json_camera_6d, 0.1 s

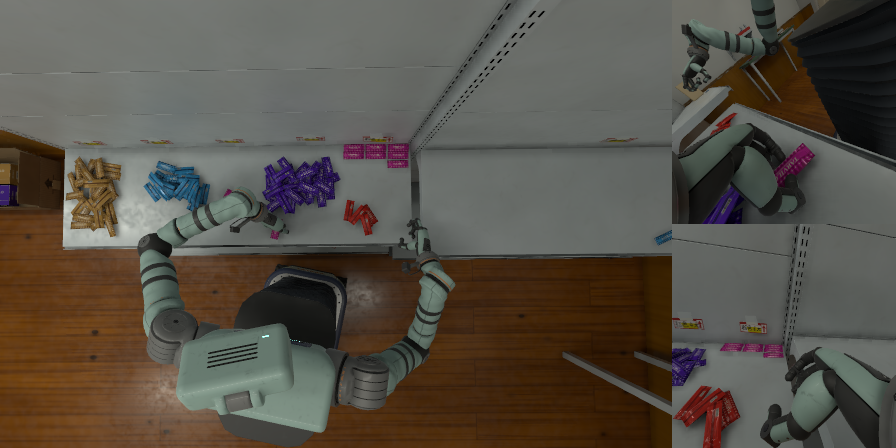R 205 23 1045, -54 -24 81, 44 -90 3, 22, tips 13 15 91, 14 63 92, 5 37 62. L -200 18 1174, -5 21 98, -94 -34 3, 12, tips 15 -21 91, 15 -55 92, 5 -37 56. Base. Camera 1174, -1 -4 -100
{"right": {"position": [0.205, 0.023, 1.045], "rotation": [-0.715, -0.376, -0.589, 0.444, -0.896, 0.033], "gripper": 0.022, "thumb": [0.013, 0.015, 0.091], "index": [0.014, 0.063, 0.092], "middle": [0.005, 0.037, 0.062]}, "left": {"position": [-0.200, 0.018, 1.174], "rotation": [-0.334, 0.918, -0.212, -0.941, -0.337, 0.025], "gripper": 0.012, "thumb": [0.015, -0.021, 0.091], "index": [0.015, -0.055, 0.092], "middle": [0.005, -0.037, 0.056]}, "base": [0.000, 0.000, 0.000]}

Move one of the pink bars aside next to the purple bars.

{"right": {"position": [0.205, 0.023, 1.045], "rotation": [-0.716, -0.376, -0.589, 0.444, -0.896, 0.032], "gripper": 0.022, "thumb": [0.014, 0.015, 0.091], "index": [0.014, 0.063, 0.092], "middle": [0.005, 0.037, 0.062]}, "left": {"position": [-0.201, 0.018, 1.178], "rotation": [-0.333, 0.919, -0.211, -0.942, -0.336, 0.023], "gripper": 0.014, "thumb": [0.014, -0.020, 0.091], "index": [0.015, -0.056, 0.092], "middle": [0.005, -0.037, 0.056]}, "base": [0.000, 0.000, 0.000]}
